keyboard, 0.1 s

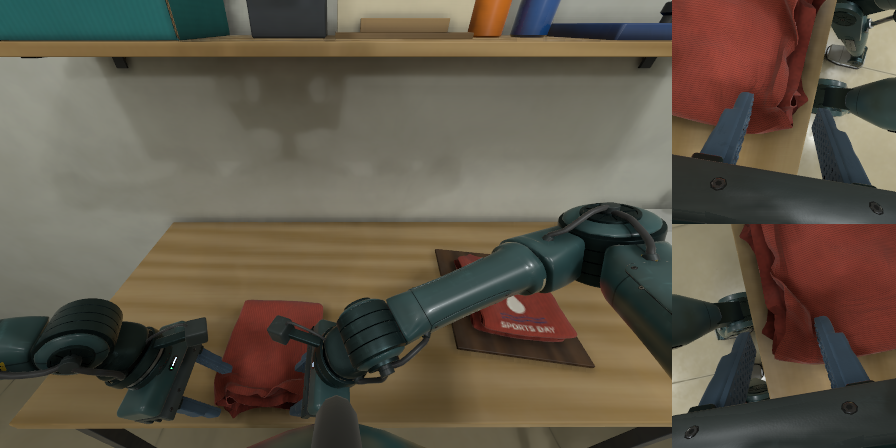R -56 456 161, -45 89 6, 1 -6 100, 50. L -190 458 160, 43 90 6, 1 6 -100, 50. Base. Head 0 38. Camera 1318, 0 62 79, 100 0 0

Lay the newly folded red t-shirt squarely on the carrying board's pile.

R> a1 f6 l1 L> f5 j1
